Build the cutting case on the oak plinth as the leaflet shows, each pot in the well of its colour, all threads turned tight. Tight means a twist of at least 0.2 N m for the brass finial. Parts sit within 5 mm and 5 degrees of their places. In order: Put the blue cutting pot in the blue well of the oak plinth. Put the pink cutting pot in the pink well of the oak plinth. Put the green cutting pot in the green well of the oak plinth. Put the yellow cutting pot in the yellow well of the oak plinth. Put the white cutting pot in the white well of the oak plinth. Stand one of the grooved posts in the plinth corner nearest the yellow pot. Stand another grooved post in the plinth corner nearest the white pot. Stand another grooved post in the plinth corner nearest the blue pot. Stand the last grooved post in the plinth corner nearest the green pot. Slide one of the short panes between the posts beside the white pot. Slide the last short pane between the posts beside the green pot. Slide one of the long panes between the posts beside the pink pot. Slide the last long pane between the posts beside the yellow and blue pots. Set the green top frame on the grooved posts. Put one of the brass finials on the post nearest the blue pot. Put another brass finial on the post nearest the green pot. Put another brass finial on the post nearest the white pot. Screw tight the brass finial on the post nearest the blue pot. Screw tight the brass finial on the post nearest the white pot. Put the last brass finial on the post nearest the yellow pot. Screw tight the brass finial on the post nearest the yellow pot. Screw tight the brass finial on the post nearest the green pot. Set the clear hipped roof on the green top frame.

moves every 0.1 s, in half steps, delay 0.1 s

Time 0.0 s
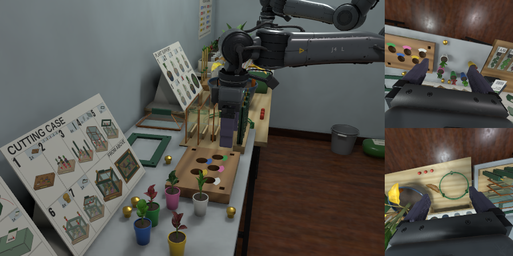C523 R588565649500600500476500403094e650523585 L526586441500600500476500403094e617528437

hold
B503502500
B511506500
B522511501
B532516501
B540520501
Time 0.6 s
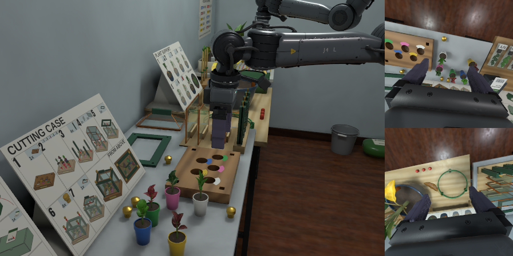C523 R581566647500600500476500403094e645523583 L519587439500600500476500403094e611528436

B548524501
B553527501
B556529501
B556529501
B554528501
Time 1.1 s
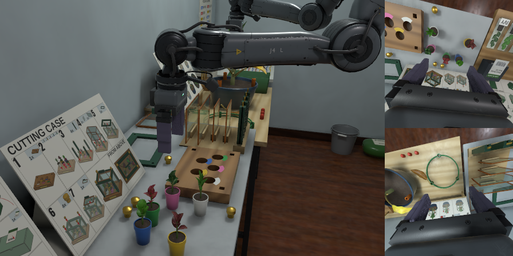C523 R549565640500600500476500403094e615523576 L488586431500600500476500403094e582528429

B551526501
B546523501
B539519501
B530515501
B520510500
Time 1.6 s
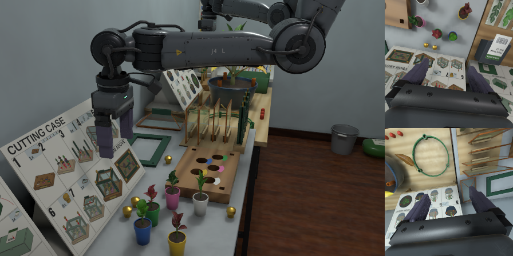C523 R520565633500600500477500403094e585523569 L460586424500600500477500403094e553528422

B509505500
hold
hold
hold
hold
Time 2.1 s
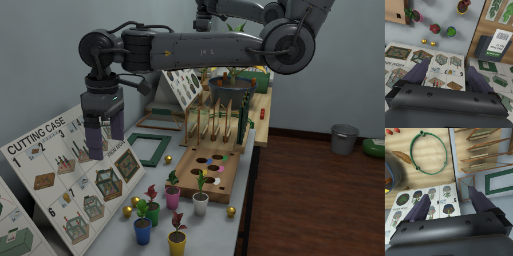C523 R517565632500600500477500403094e579523568 L457587423500600500477500403094e547528420

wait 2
R500498502
R499492506504496501500
R496484512508492499500
R495474519510488498500
R492464525516482498500
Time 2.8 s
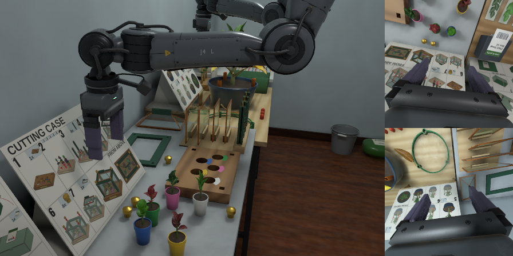C523 R516564633500600503480503402094e580523569 L457586423500600500477500403094e547528420

R490454529521476497500
R487446530523470495500
R483436532527466494500
R479432529532460491500
R478428523534456487500e523480548
